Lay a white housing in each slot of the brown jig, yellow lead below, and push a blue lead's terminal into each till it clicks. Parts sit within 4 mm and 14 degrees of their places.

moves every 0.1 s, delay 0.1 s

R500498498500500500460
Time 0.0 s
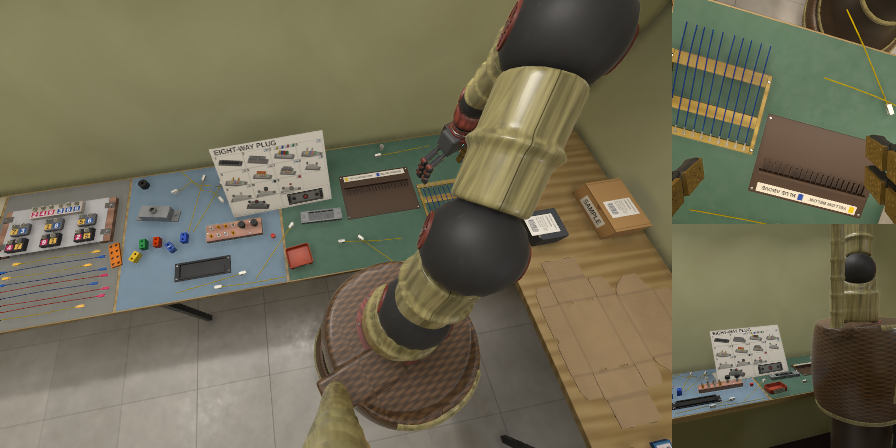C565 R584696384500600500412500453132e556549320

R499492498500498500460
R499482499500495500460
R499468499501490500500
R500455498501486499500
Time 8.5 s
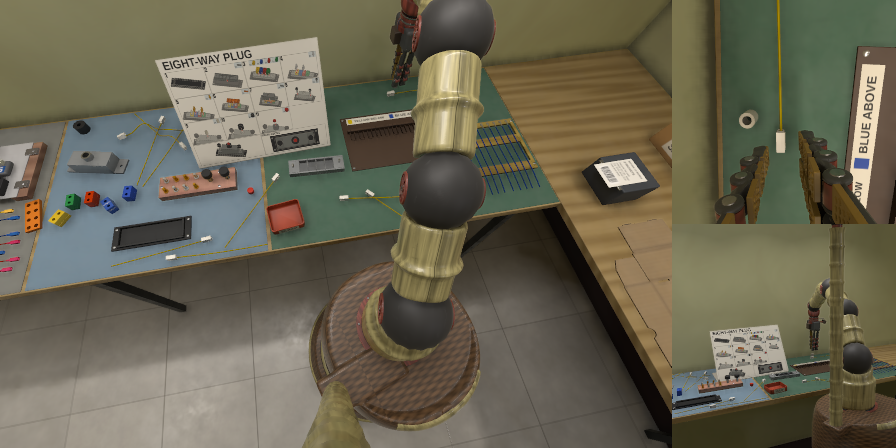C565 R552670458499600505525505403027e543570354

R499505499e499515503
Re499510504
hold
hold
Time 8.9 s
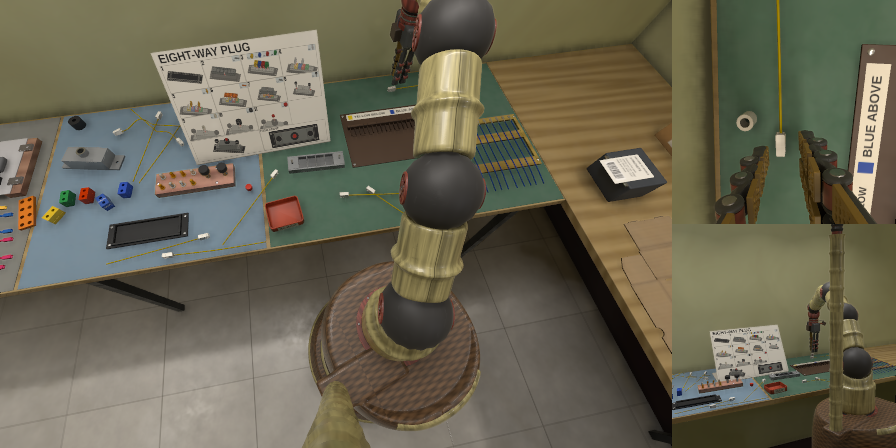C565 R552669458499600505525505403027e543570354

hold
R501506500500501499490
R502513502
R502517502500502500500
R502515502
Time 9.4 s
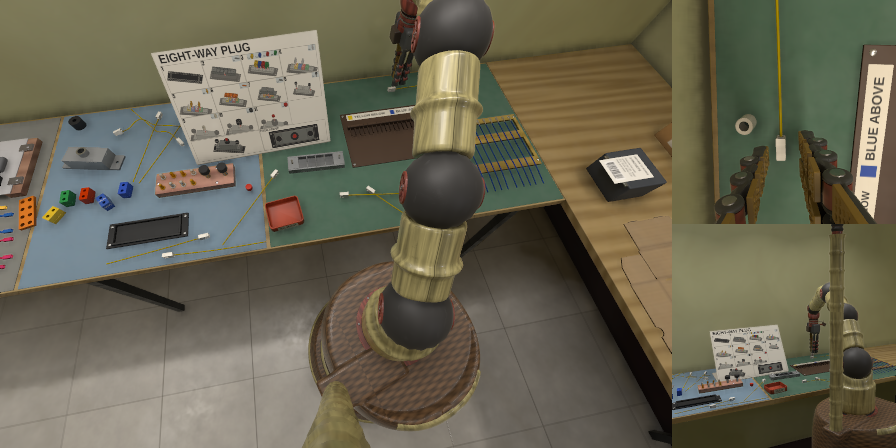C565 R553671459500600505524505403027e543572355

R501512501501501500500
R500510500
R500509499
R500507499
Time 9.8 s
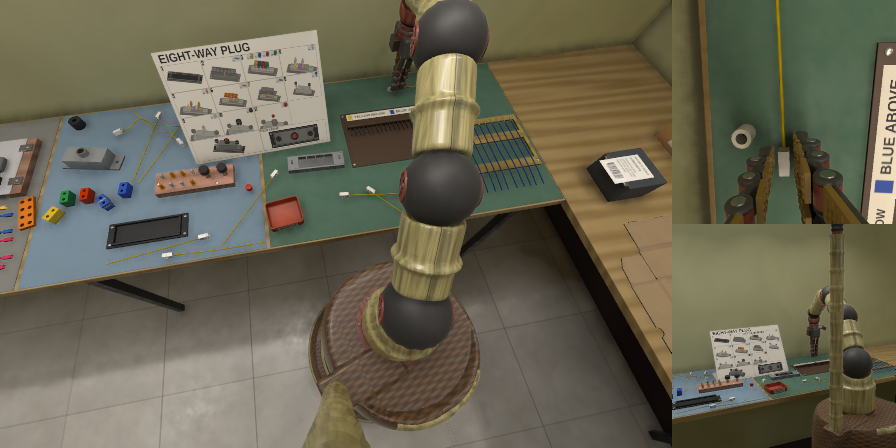C565 R553678460499600505523505403017e543575357

R500504499
hold
hold
R500498499500500500491
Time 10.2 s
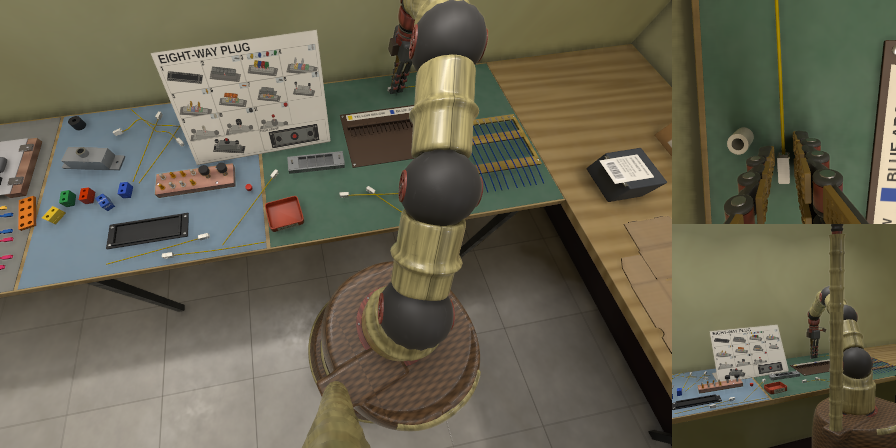C565 R553680460499600505523505403017e543576357

hold
hold
hold
hold
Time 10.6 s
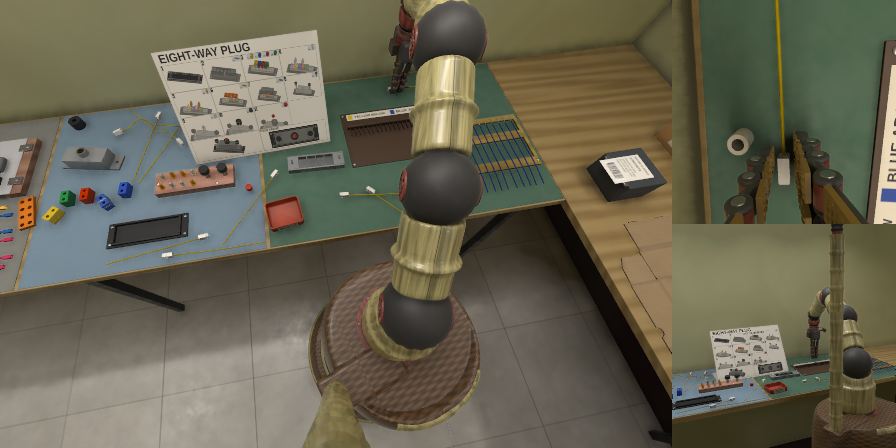C565 R554681460499600505523505403017e543576358

hold
hold
hold
R499498499500500500497
hold
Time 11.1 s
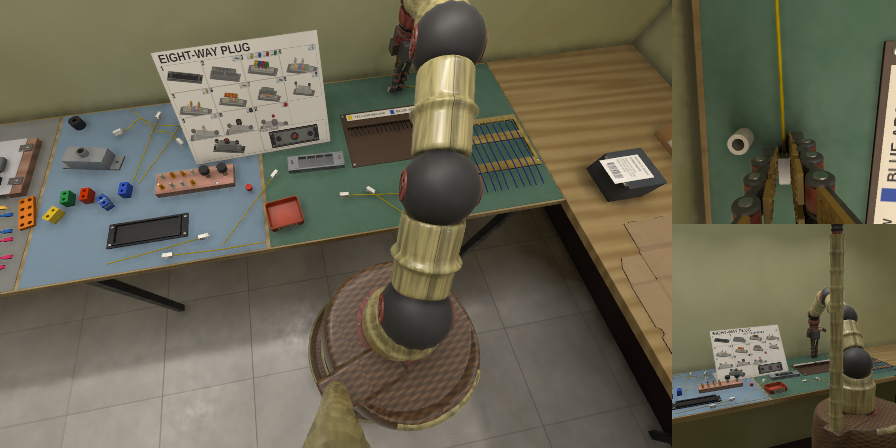C565 R554681460499600505523505403010e543576358

hold
hold
hold
R500497498
hold
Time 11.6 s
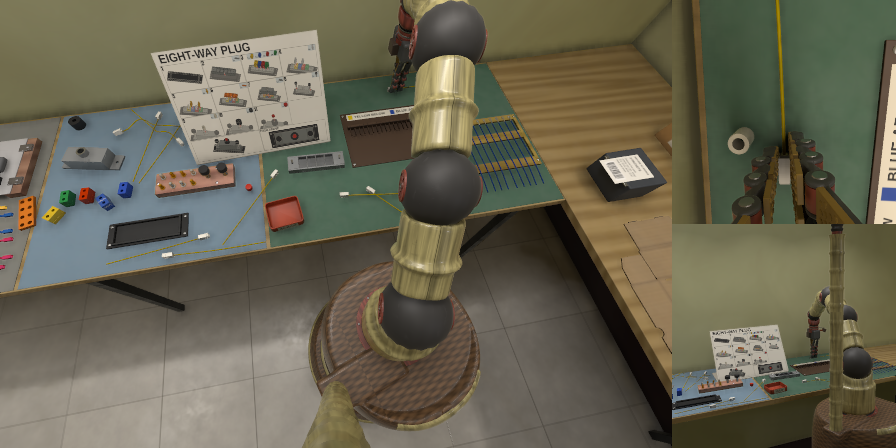C565 R553681460499600505523505403009e543576358

hold
hold
R501488499
R502476499500501500500
R503460499501502500500
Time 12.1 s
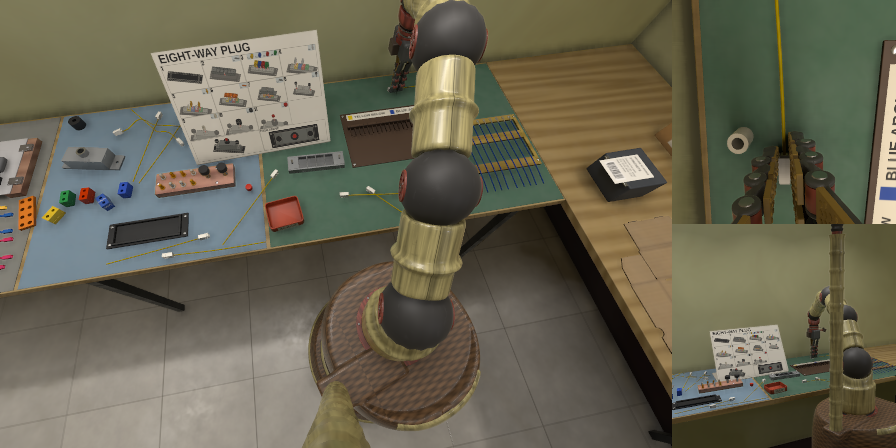C565 R554679460499600505523505403009e543576357

R504452499500503500500
R504445500500503500500
R505443499500504500500
R507444495499507500500
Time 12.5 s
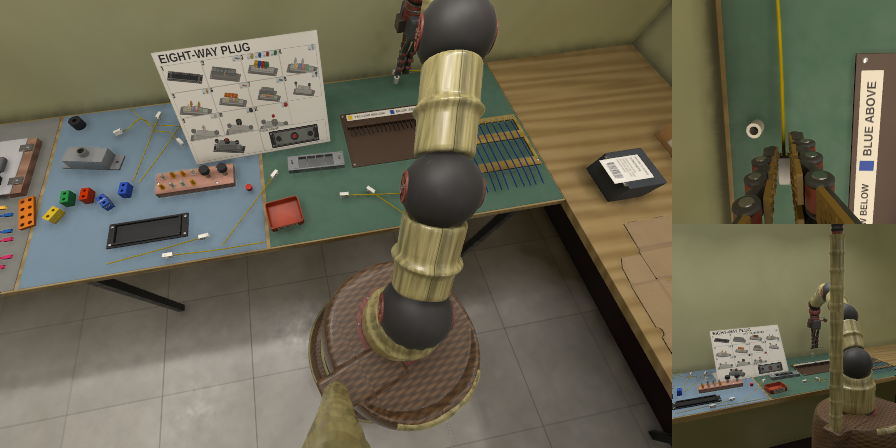C565 R555661461499600506519506402009e544570354

R509448489499511500500
R511465481499515500500
R512482475499519500500
R513495473499520500500
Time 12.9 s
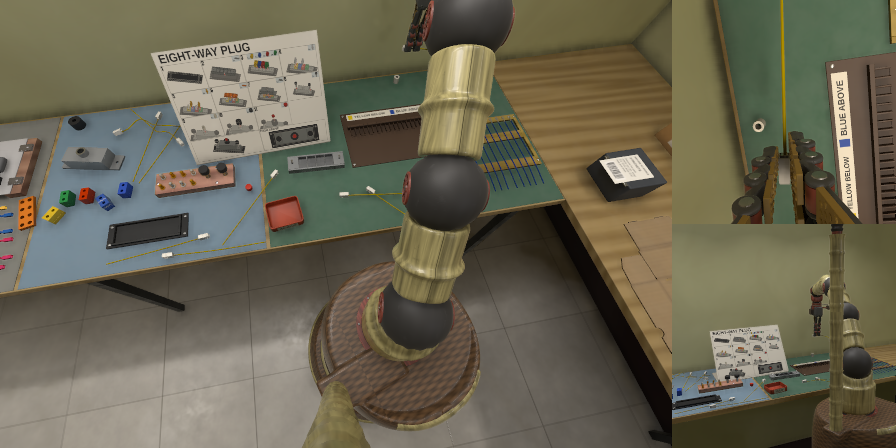C565 R559641457500600505504505400009e545563349

R513499473499520501500
R513500472499520501500
R512501472499520500500
R512500472499520500500
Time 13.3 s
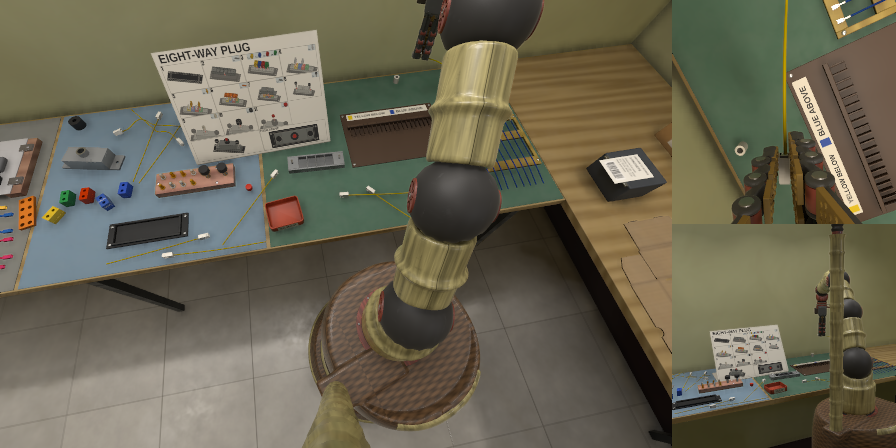C565 R564641446500600504475504403009e546556340

R512501472499520500500
R513500472499520500500
R513501472499519500500
R513501473499520501500
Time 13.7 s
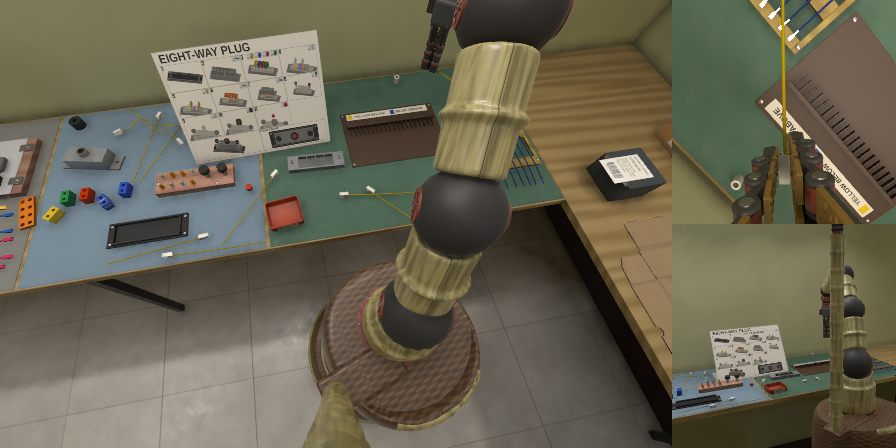C565 R569642435501600503449503414009e547550332

R512500473499520501500
R512500472499520500500
R513501472499520500500
R513501473499520500500
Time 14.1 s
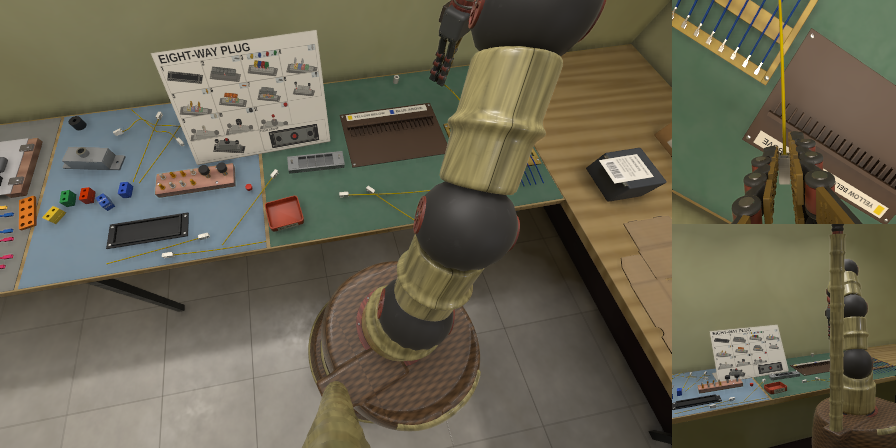C565 R574643424501600502426502433009e549545325

R512503474499520501500
R510508479499519501500
R507517486499519500500
R503532498499518500500
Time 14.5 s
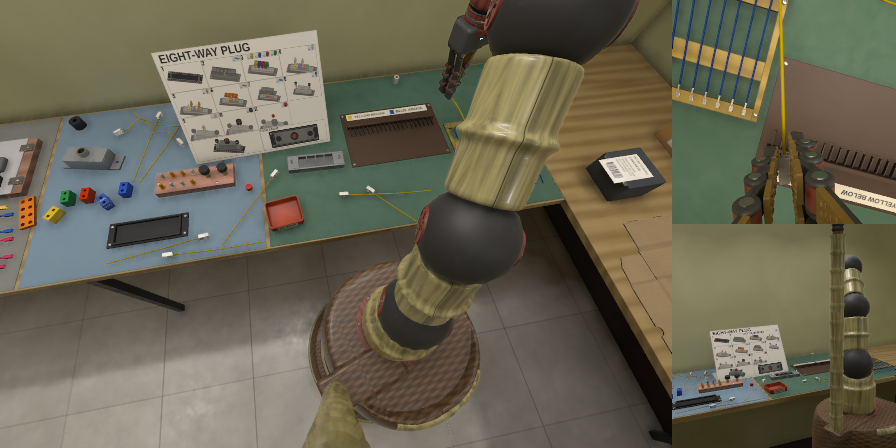C565 R579645414500600501410501456009e550542319

R499544509500515500500
R497549515500511500500
R497545514500508500500
R497533509501506500500
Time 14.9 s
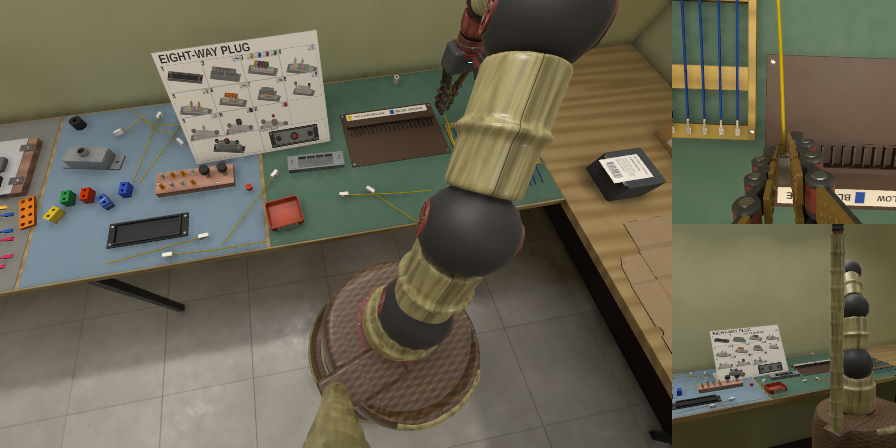C565 R580662417500600500403500477009e552548326

R498520505501504500500
R499508502
hold
hold
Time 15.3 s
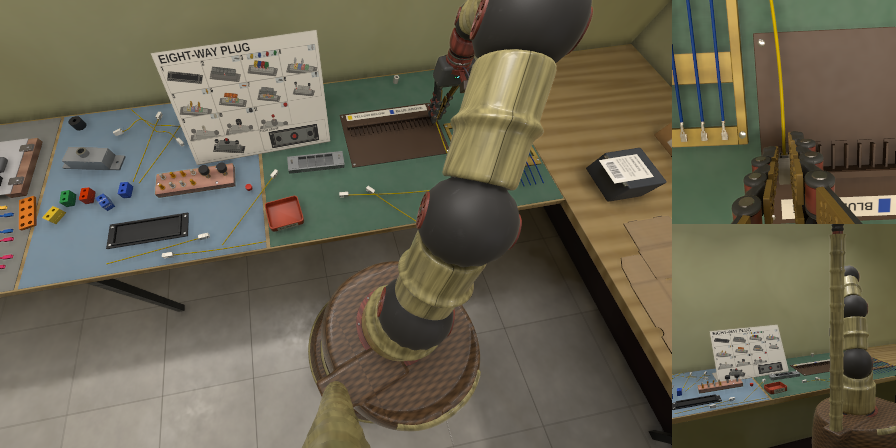C565 R579673420500600500401500483009e553553332

hold
R498503499501499498500
R496508500501498496500
R496510500
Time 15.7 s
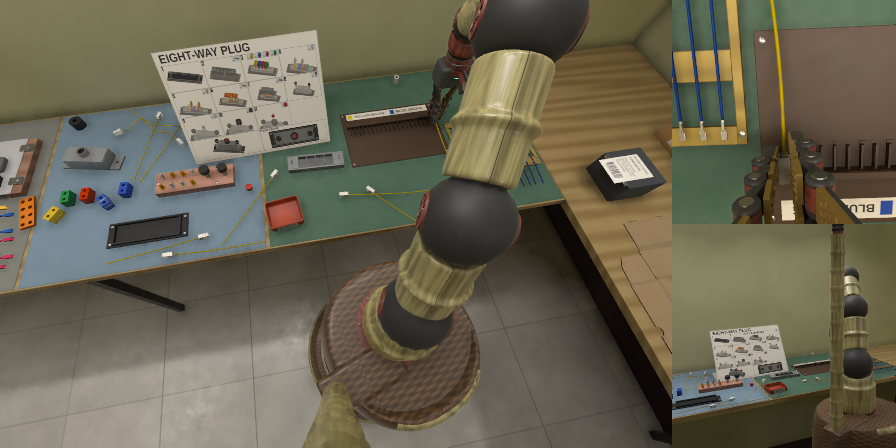C565 R579675420502600500402502483009e552553332

R498508500
R500507499
R500506499
hold
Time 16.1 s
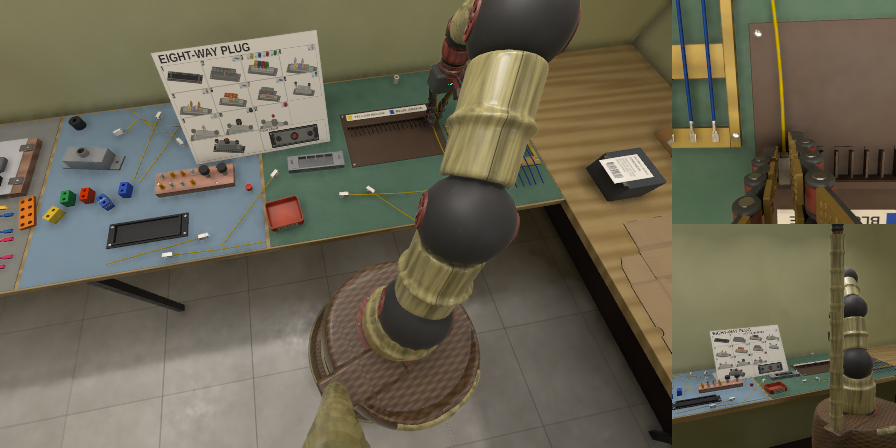C565 R578679420504600501402504481009e552554333

R500500499
hold
hold
R500500499500500500507
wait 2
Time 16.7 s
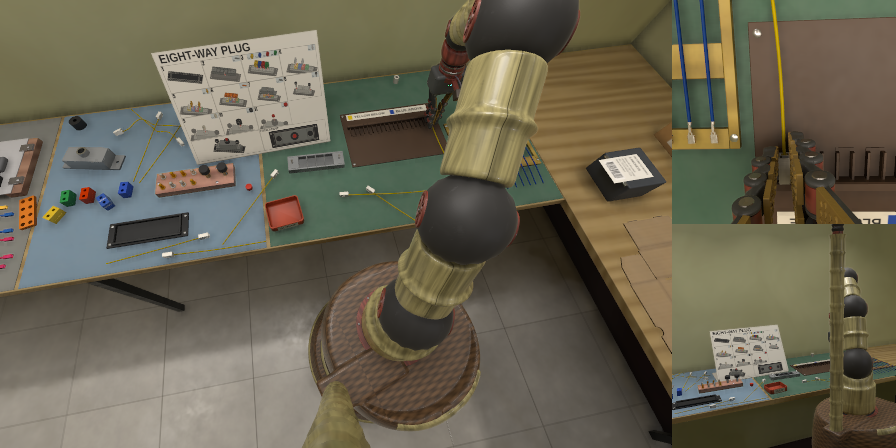C565 R578679421503600501402503481009e552555334

hold
hold
hold
hold
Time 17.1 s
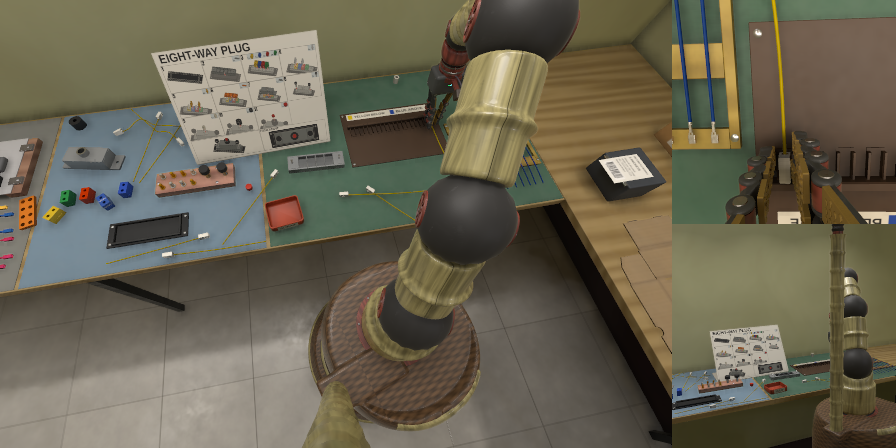C565 R578679421503600501402503481016e552555334

hold
hold
hold
R499494499500499500500
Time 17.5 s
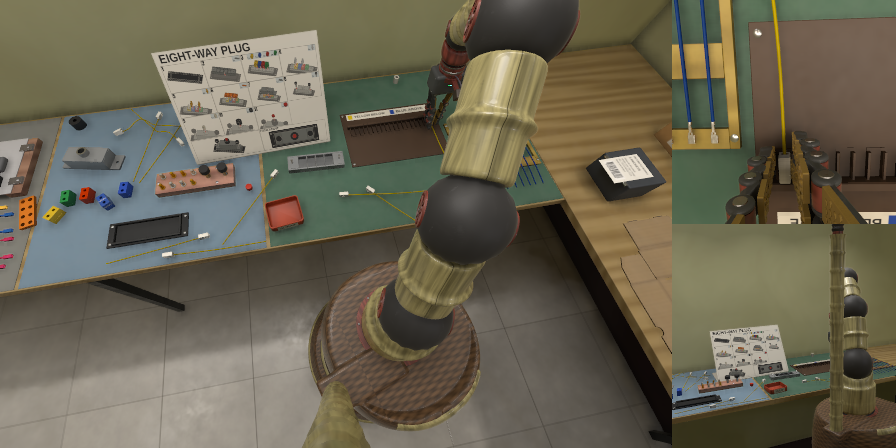C565 R578679421503600501402503481016e552555334

R499485499500497500500
R498470497501494499512
R495456494501490500500
R488453487500486500500
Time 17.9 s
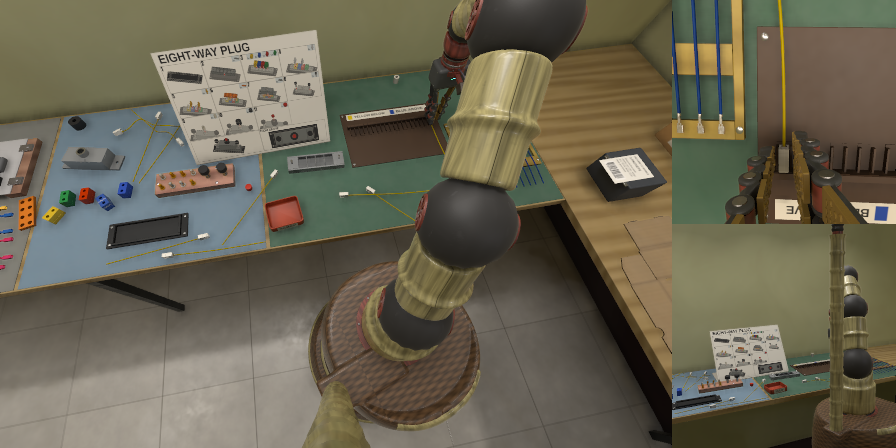C565 R578672419504600501403504475016e551553331

R479461479499483500500
R470475470499481500500
R464487465499480501500
R461495461499480501500
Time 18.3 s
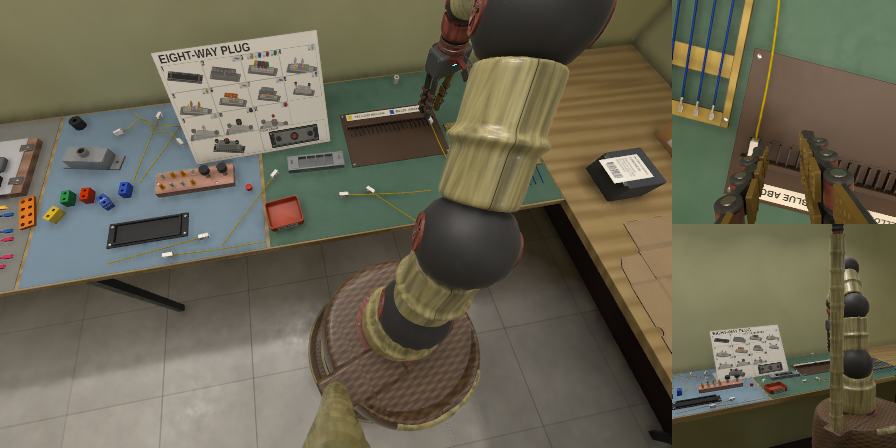C565 R568658411503600502412504452028e546543319

R459498460499479501500
R459498460499479500500
R459499460499480500500
R460499460499480501500
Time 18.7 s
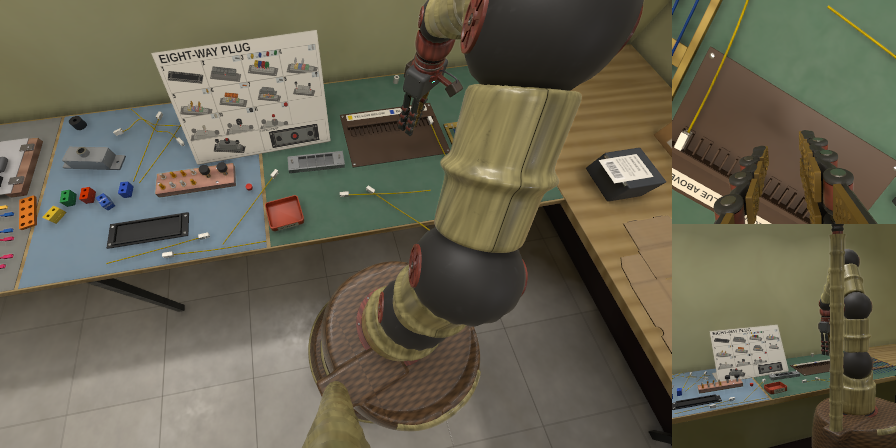C565 R552658395503600502430504429028e539537305

R460499460499480501500
R459499460498480501500
R459499460498480501500
R459499461499480501500
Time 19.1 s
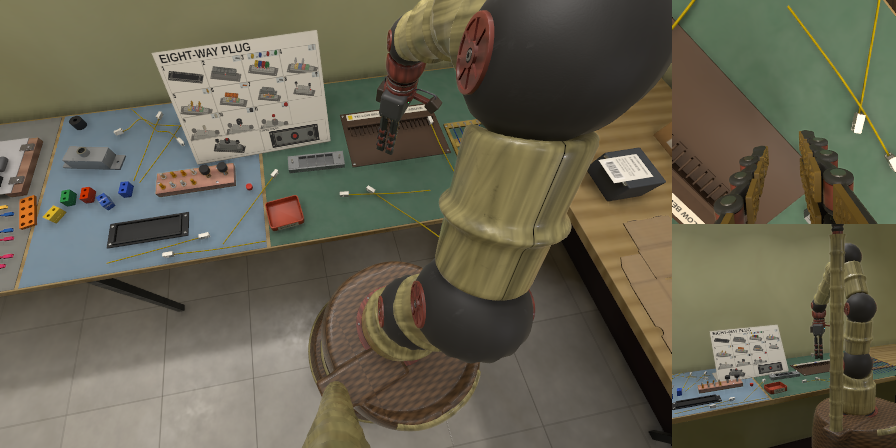C565 R535658380502600502453503412028e535533292

R460499461499480501500
R461501462499480501500
R465506465498480502500
R471513471498481502500
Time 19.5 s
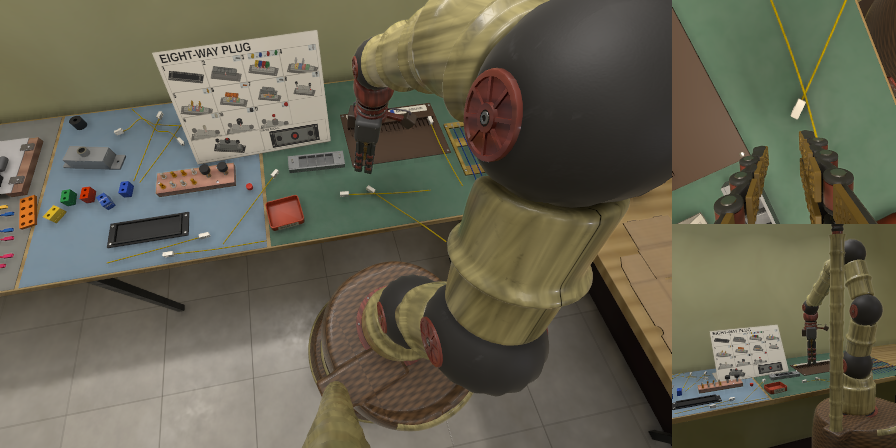C565 R518659364502600502481502402028e533531279

R480521480499482501500
R488524488499484501500
R495522494499489501500
R499514498499494501500
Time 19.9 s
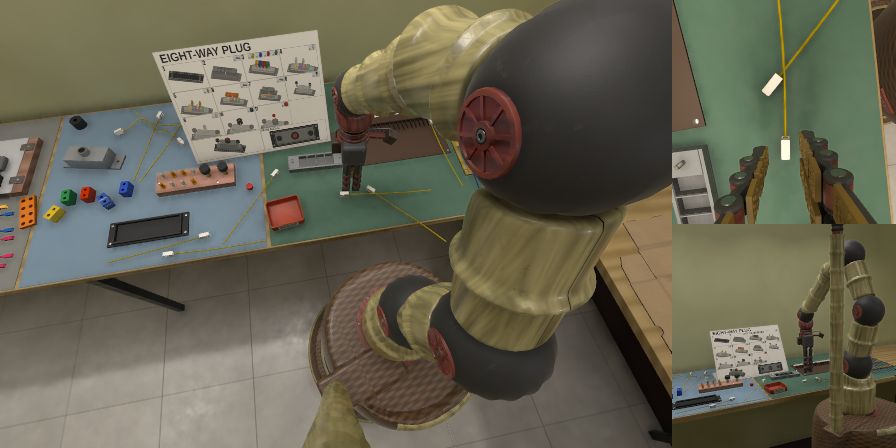C565 R511667357501600500505500400028e532532278

hold
R501500500
hold
hold
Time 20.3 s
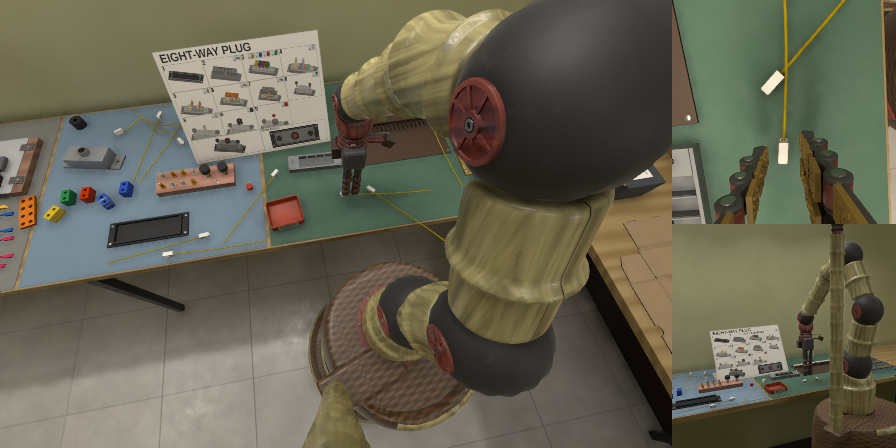C565 R510670357500600500508500400028e531533281

hold
hold
R501499500
hold
R501499500
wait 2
R501503500500502500489
R501508499500504500500
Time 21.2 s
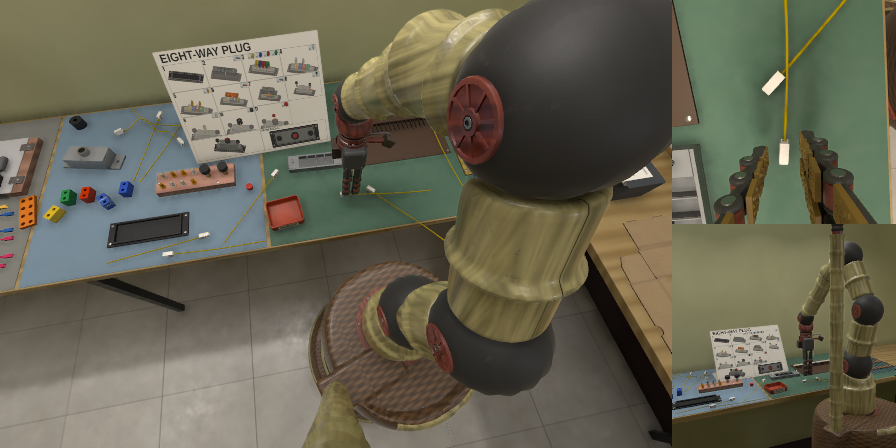C565 R511671357500600500508500400028e531533281

R501512499500505500500
R501512499501505500500
R501511499
R500510499500502500500
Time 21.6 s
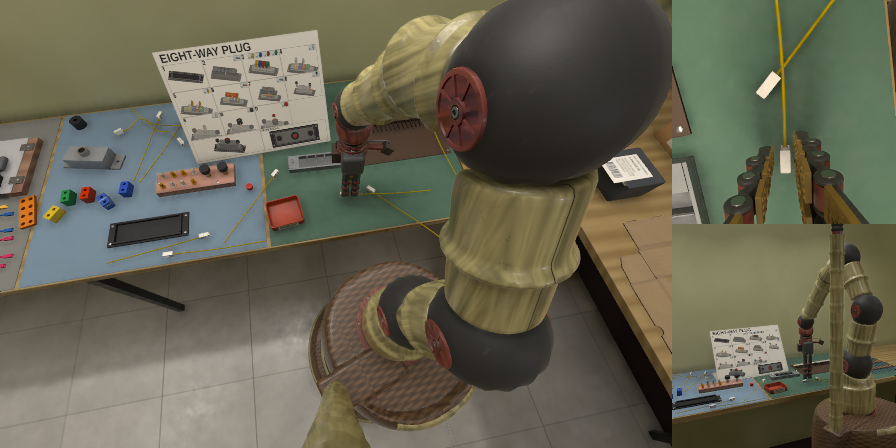C565 R511676357501600500501500400017e530534284

R500509499
R501508500
hold
hold
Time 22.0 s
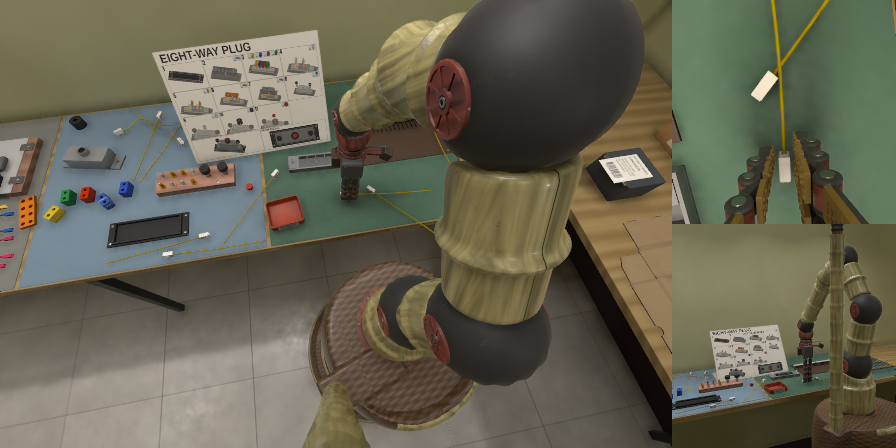C565 R511680357501600500500500400017e529535287

hold
R500499499500500500491
hold
hold
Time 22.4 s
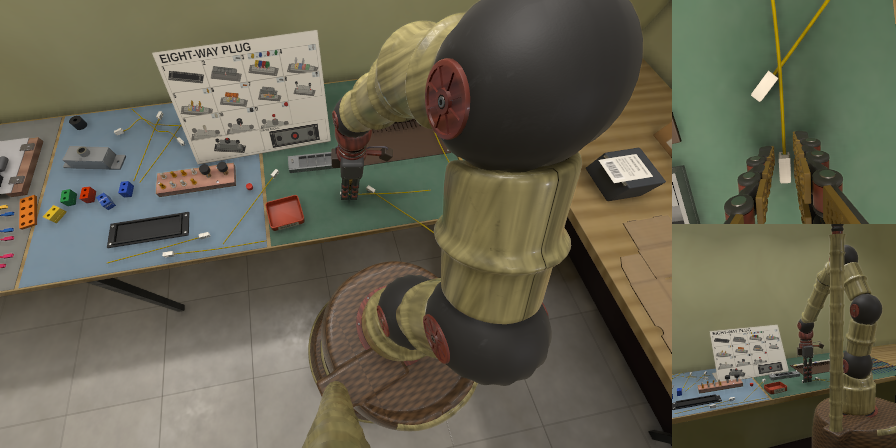C565 R510680357501600500500500400017e529535288

hold
hold
hold
hold
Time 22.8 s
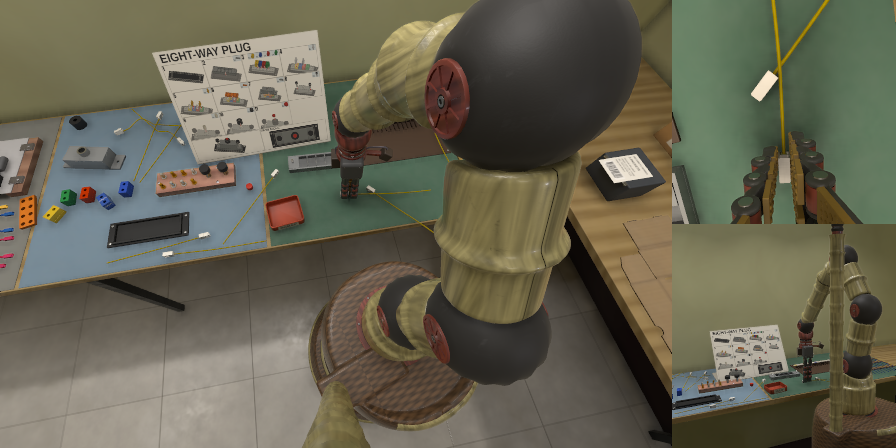C565 R510680357501600500500500400010e529535288

hold
R502489499500500501497
R503477499
R504462500501501500500
R505453499500502500500
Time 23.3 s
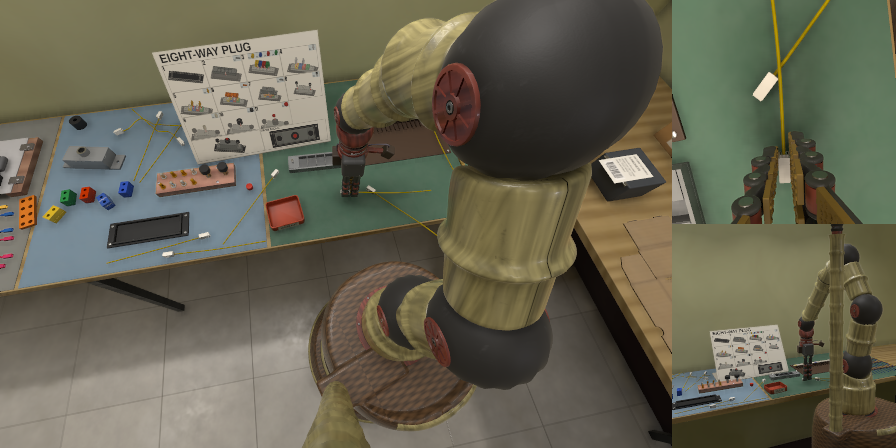C565 R511676357500600500500500400009e531534284

R505446500500502500500
R506444501499503500500
R511445505499505500500
R518450511500509500500
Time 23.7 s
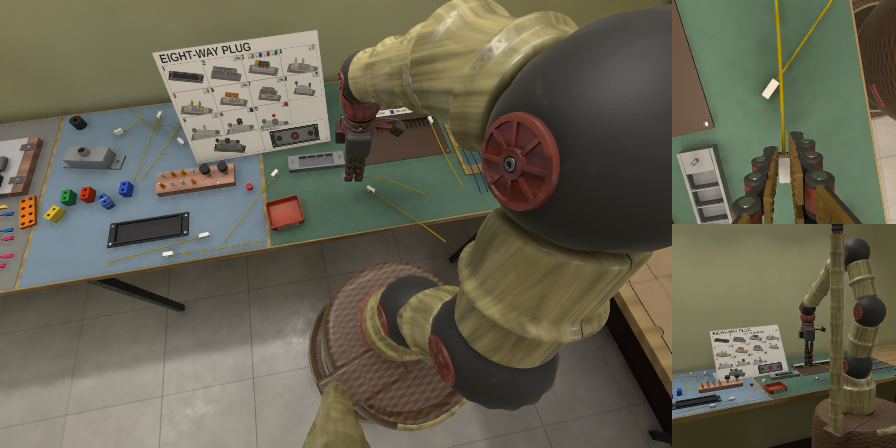C565 R513655357500600501497501400009e534531271

R526465520500514499500
R532481528499518499500
R536494533499520500500
R537500533500520500500
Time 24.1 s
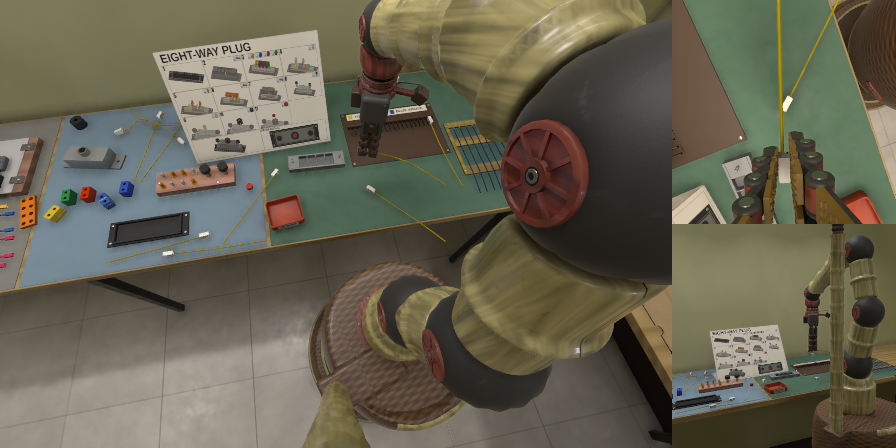C565 R522640365500600500479500402009e535529270

R537502531500520499500
R536502531500520499500
R536502532501520499500
R536503532501520499500
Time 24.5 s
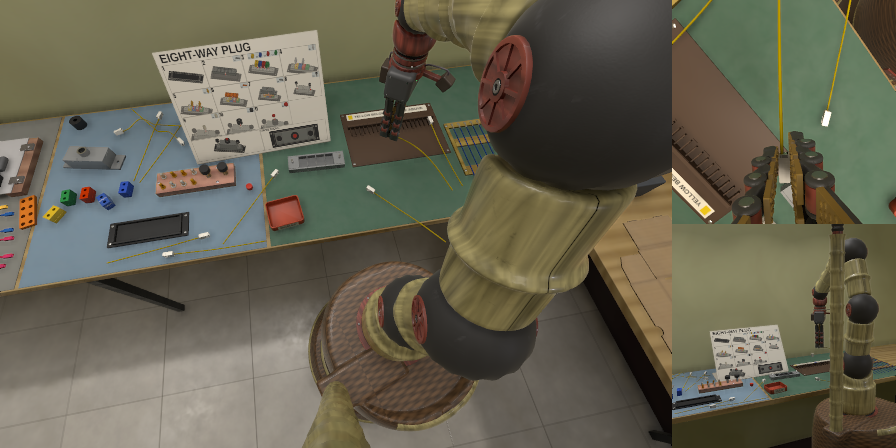C565 R537641378499600499452499412009e535530282

R536502532501520499500
R535502532500520499500
R535502532501520499500
R535503532501520499500
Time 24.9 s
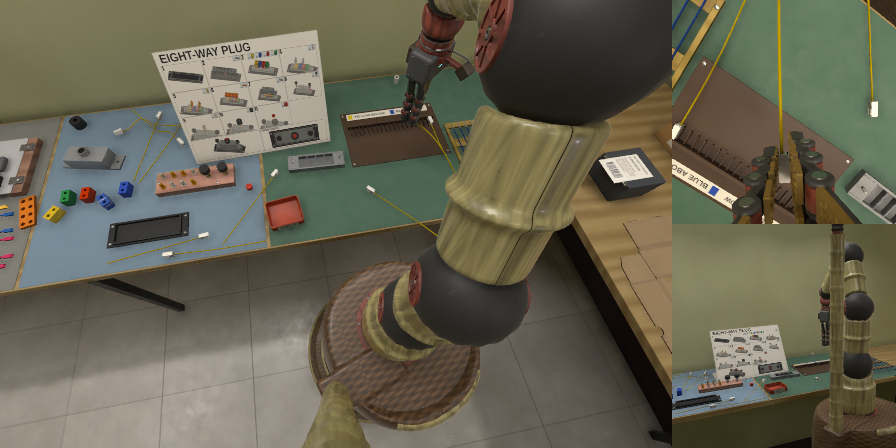C565 R551642391500600499429499429009e538533296

R535502531501520499500
R533504531501520499500
R530510531501520499500
R525519529501519500500
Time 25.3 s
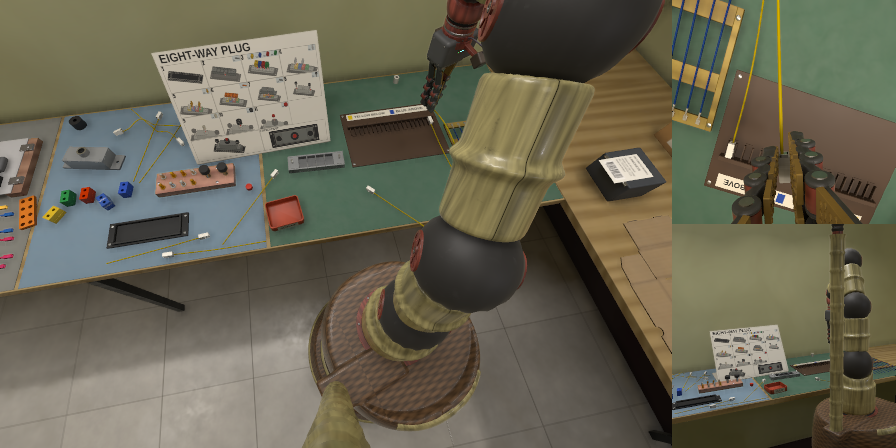C565 R566644404500600500412500452009e544537309

R514533524501516500500
R503545518501513499500
R496549514500510499500
R495545513501507499500
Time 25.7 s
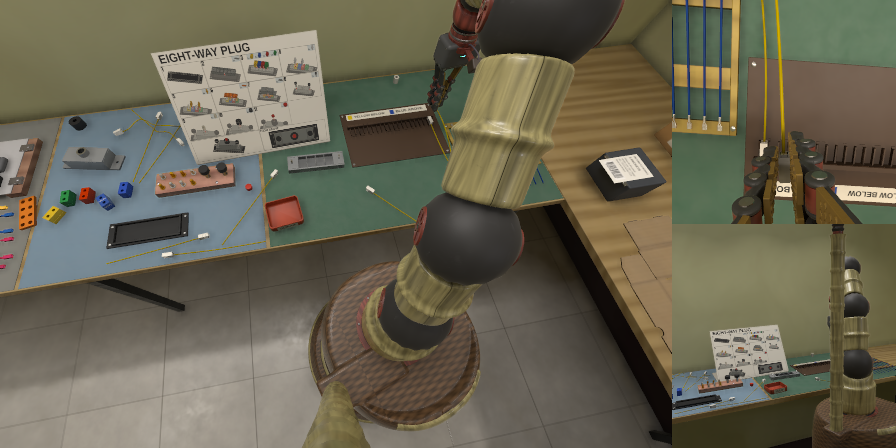C565 R573657414500600500403500474009e548545322

R496535510501505500500
R497523506501503500500
R498510502
hold
